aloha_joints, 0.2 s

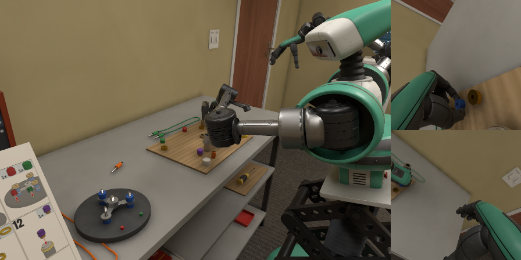R joints 62 119 -16 122 113 -73 21, 395 -376 300, 0 0 -100, 100 0 0, 96, tips 15 -12 123, 21 106 124, 4 106 125, -13 107 122, -28 104 102. L joints 88 10 -80 81 50 -58 -1, 602 -124 25, 37 15 -92, -38 93 0, 7, tips 15 -31 125, 15 -62 126, 7 -44 74, -10 -41 66, -21 -39 60. Torso joints 160. Base. Camera 21 890 496, 51 -76 -40, -82 -57 4
[1.528, 0.181, -1.392, 1.422, 0.879, -1.004, -0.014, 0.07, 0.015, -0.031, 0.125, 0.015, -0.062, 0.126, 0.007, -0.044, 0.074, -0.010, -0.041, 0.066, -0.021, -0.039, 0.060, 1.083, 2.069, -0.278, 2.122, 1.972, -1.283, 0.373, 1.00, 0.015, -0.012, 0.123, 0.021, 0.106, 0.124, 0.004, 0.106, 0.125, -0.013, 0.107, 0.122, -0.028, 0.104, 0.102, 0.160, 0.000, 0.000, 0.000]

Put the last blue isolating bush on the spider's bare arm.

[1.534, 0.182, -1.388, 1.426, 0.884, -1.012, -0.015, 0.00, 0.016, -0.041, 0.122, 0.017, -0.052, 0.123, 0.007, -0.044, 0.071, -0.010, -0.041, 0.063, -0.021, -0.039, 0.057, 1.083, 2.069, -0.278, 2.123, 1.972, -1.283, 0.373, 1.00, 0.015, -0.012, 0.123, 0.021, 0.106, 0.124, 0.004, 0.106, 0.125, -0.013, 0.107, 0.122, -0.028, 0.104, 0.102, 0.160, 0.000, 0.000, 0.000]
